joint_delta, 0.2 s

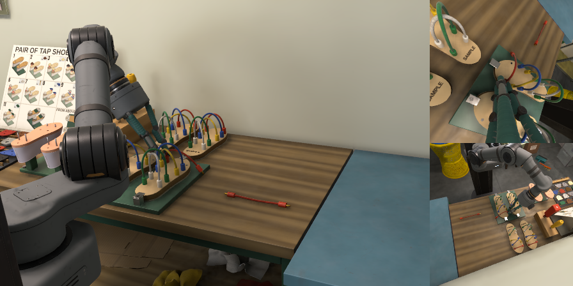R joints 19 -54 55 62 -58 102 22, 596 65 48, -1 -54 -84, -20 -83 53, 14. Torso joints 653. Base. Camera -460 -629 598, 82 42 -39, 43 -90 -6

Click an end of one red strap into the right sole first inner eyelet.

R513495512500520478505486 T498 B500500500
